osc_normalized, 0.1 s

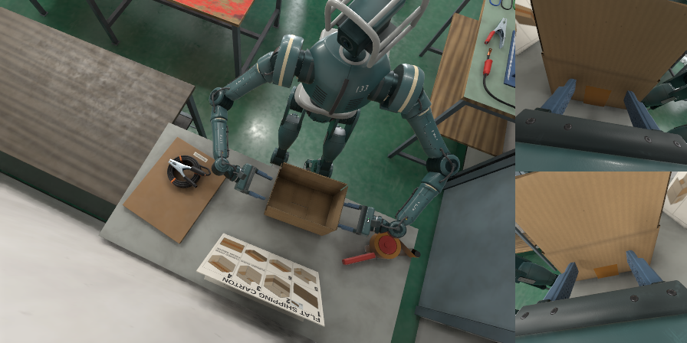R 468 -163 78, 6 94 -35, 100 -6 0, 80. L 488 159 77, -7 -94 -34, -100 7 1, 80. Base. Camera 761 -148 1162, -31 -6 -95, -28 96 3

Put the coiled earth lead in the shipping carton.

[-0.004, -0.009, 0.026, -0.031, 0.003, -0.014, -0.02, 0.002, 0.014, 0.050, 0.000, 0.000, 0.000, -0.68, 0.000, 0.000, 0.000]
